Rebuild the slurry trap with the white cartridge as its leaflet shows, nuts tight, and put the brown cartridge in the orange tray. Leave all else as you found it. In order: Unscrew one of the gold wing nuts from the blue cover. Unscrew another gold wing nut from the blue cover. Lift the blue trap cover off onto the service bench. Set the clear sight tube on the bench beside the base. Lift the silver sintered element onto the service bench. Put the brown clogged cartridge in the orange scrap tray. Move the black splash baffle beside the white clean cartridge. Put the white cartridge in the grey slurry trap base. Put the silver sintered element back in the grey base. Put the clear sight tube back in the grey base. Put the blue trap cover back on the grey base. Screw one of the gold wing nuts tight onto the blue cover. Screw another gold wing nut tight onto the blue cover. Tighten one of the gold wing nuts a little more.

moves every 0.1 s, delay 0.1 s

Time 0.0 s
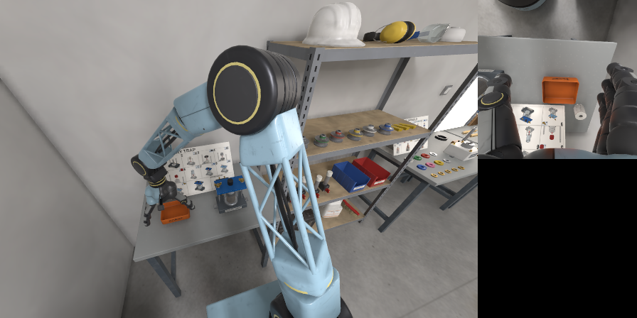C539 R428661358500600500404500473152t500408676i530590678m500590678r470590678e509522313

hold
Ri500503499r500503499
Ri500513494r500513494
Ri500520490r500520490
Ri500527483r500527483
Ri500521485r500521485
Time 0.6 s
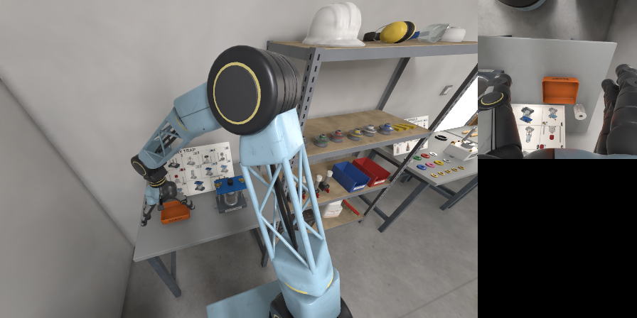C539 R428661358500600500404500473152t500407676i530611668m500590678r470611668e509522313

Ri500513490r500513490
Ri500507494r500507494
hold
hold
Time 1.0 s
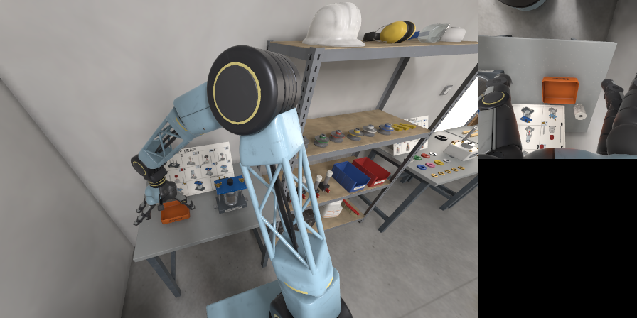C539 R428661358500600500404500473152t500407676i530623658m500590678r470623658e509522313

R502495502500502500500t500504500m500497500
R506489506500506500500t500507500i500502498m500493500r500502498
R512485512500511501500t500510500m500490500
R516485518500516501500t500510499m500490499
